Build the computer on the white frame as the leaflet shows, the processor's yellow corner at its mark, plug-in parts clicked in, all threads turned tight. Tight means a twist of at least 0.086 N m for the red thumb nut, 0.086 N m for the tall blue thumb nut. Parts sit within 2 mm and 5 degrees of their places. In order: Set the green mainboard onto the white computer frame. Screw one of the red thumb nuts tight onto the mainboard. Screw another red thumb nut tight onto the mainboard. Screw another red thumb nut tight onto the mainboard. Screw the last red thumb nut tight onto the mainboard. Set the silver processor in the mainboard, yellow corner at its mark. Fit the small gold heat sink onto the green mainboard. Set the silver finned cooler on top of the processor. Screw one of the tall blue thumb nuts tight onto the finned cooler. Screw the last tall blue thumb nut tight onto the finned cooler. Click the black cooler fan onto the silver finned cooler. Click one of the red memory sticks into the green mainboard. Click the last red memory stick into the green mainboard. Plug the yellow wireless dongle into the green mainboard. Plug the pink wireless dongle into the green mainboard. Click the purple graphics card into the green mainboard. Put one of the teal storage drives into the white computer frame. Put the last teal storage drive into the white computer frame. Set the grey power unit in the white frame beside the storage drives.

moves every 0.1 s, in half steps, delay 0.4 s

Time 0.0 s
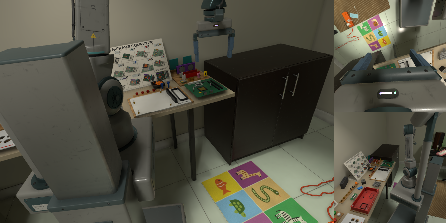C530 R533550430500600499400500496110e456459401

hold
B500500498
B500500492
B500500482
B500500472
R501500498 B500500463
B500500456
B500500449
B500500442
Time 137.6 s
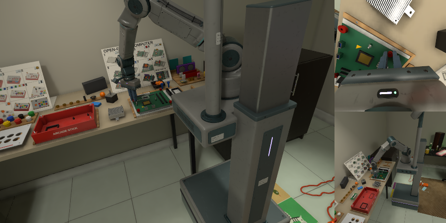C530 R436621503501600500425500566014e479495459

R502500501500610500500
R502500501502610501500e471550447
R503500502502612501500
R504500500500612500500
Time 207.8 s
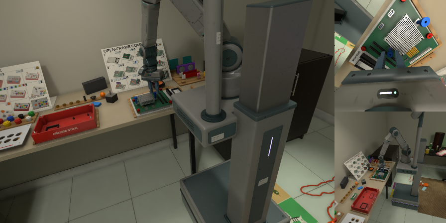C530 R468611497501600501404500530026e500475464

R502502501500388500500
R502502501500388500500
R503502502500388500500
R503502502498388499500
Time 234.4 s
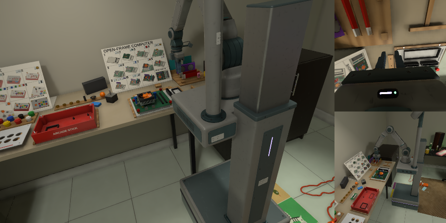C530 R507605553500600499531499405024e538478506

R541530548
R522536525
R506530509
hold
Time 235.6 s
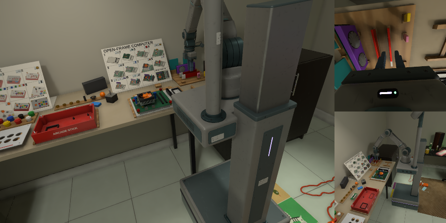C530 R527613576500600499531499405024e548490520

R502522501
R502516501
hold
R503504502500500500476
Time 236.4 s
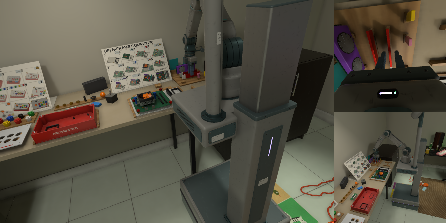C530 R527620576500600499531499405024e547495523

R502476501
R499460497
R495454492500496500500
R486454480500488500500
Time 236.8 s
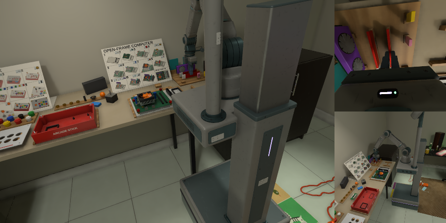C530 R528620576500600499531499405005e547495523

R472462462499476502500
R457472439497462501500
R446484420498452499500
R437492410500446500500
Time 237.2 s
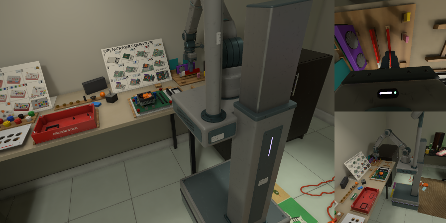C530 R527613575500600499532499405005e548490520

R435494407500444500500
R435494407500442500500
R435494407499442502500
R435494407499444502500
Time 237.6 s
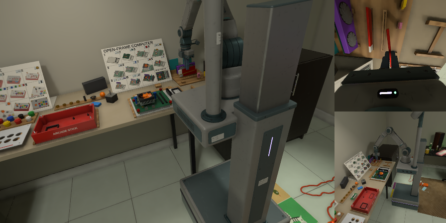C530 R519606564500600499554499416005e546482512

R437494408497444501500
R435492407498444499500
R435492407500444500500
R435492407500444500500e441490459
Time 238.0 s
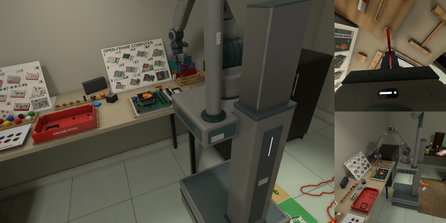C530 R504605544501600500583499445005e542476504

R435494407499444502500
R437496410499446502500
R444502419499450502500
R458518437498462499500
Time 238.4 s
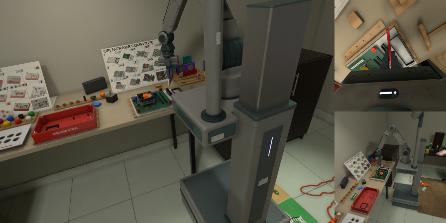C530 R490603525501600500598499482005e536472497

R475542464498478499500
R489554487499490502500
R498550499
R503534502
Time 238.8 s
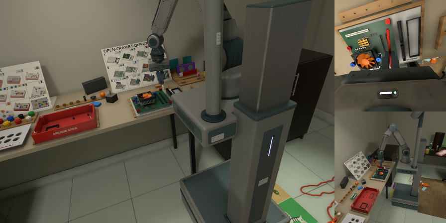C530 R477602506500600500598500521005e529470491

R503516502
R503506502
hold
hold
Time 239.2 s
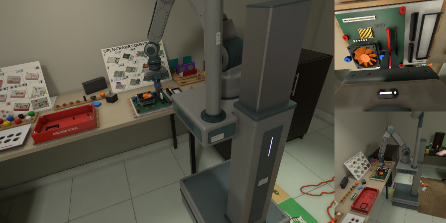C530 R473611501501600499595500532005e521475494

hold
hold
hold
hold
hold
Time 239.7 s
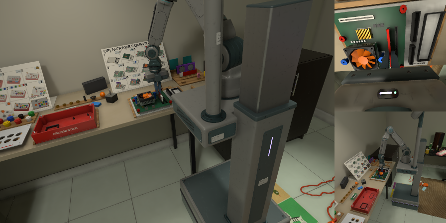C530 R473613501500600500595500531005e520477495

R502506504
R502514504
R501520503
R502522501
R502528501500500500500
R502534501
hold
R502532504
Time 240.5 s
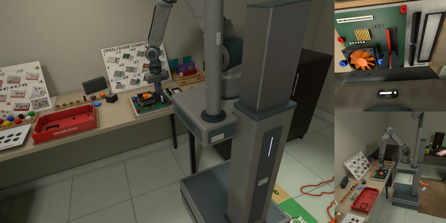C530 R473615501501600500595500531005e518478495

hold
hold
R501526503
R501518503
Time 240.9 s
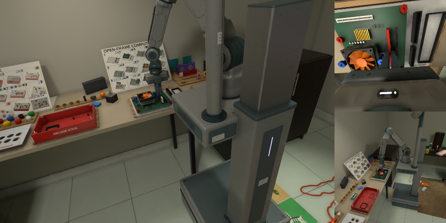C530 R473616501500600501595499531005e517478495

R501512503
R501508503
R502506504
R501506505
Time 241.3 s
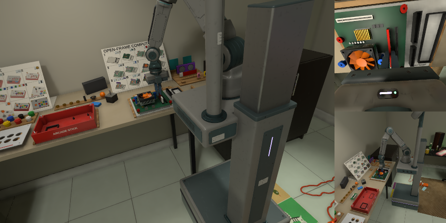C530 R473616501500600501595500531005e517478495

hold
R501508503
R502508501
hold
R502510501
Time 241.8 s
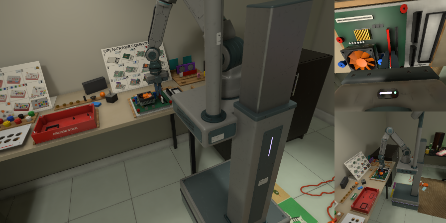C530 R473616501501600500595499531005e517478495

R501514503
R502522504
R502530504
R502532504
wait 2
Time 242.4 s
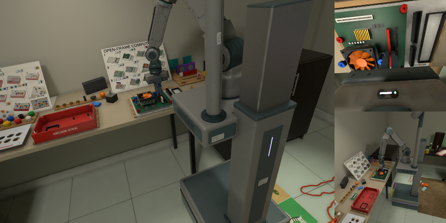C530 R473616501501600500595499531005e517478495

R502524504
R502518504
R501510503
R501504503
R501500503
R501498503
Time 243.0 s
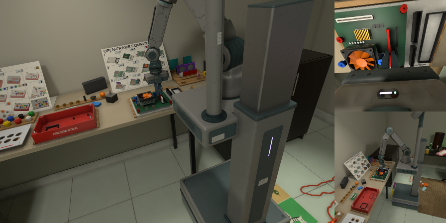C530 R473616501500600500595500531005e517478495

hold
hold
R501498503498500499510
R501498503498500499506
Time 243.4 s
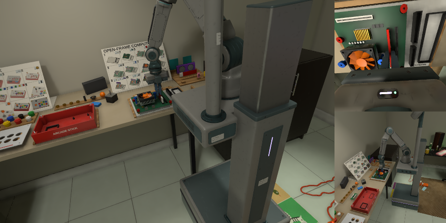C530 R473616501501600500595499531005e518478495

R500498500499500502500
hold
R503496502
R503488502
R503482502
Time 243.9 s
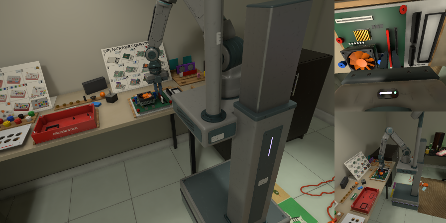C530 R473615502501600500595499531011e518478495

R503480502
R502480501
R502476501
R500474512500500500489
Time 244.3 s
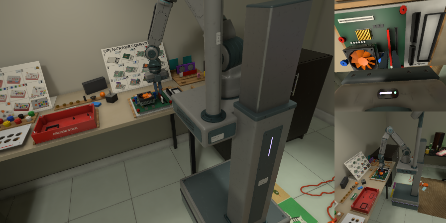C530 R473613501501600500595499531011e519477495

R494476525
R488492542
R485512552
R487524548
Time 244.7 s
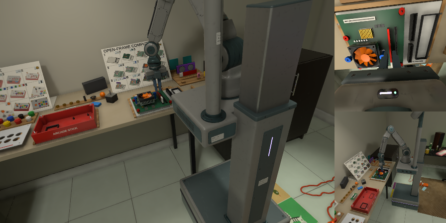C530 R473608502501600500595499531011e522474493

R493528531
R499520513
R501510505
hold
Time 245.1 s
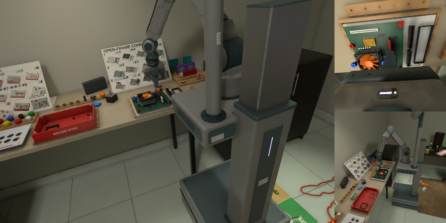C530 R470608510501600500595499531000e524476497

hold
hold
R503510499
R502518501
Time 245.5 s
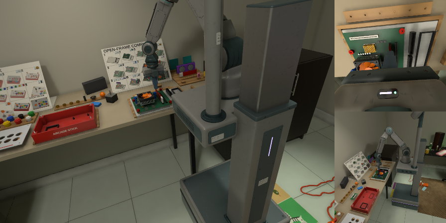C530 R469611513501600500595499531000e522479500

R502522501e457520497
R503522502
R504524500
R504528500
R504530500
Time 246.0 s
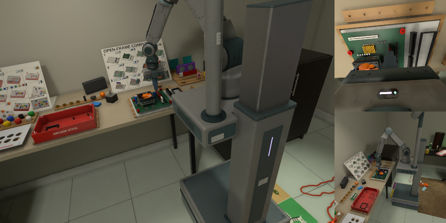C530 R469613513501600500595499531000e521480501

R504530500
hold
hold
hold
